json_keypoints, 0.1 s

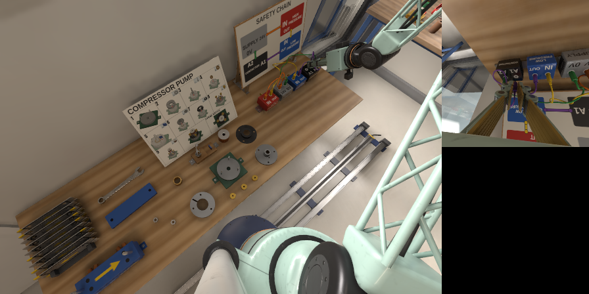R 921 138 110, 49 45 -75, -68 73 0, 12. Base. Camera 34 234 840, 37 17 -92, 41 -91 0
{"arm": {"points": [862.9, 83.7, 199.6, 932.4, 126.4, 110.1, 910.6, 149.9, 110.1]}, "base": [0.0, 0.0, 0.000]}

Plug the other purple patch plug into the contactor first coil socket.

{"arm": {"points": [862.6, 84.2, 193.9, 928.1, 131.3, 104.5, 914.5, 145.9, 104.4]}}
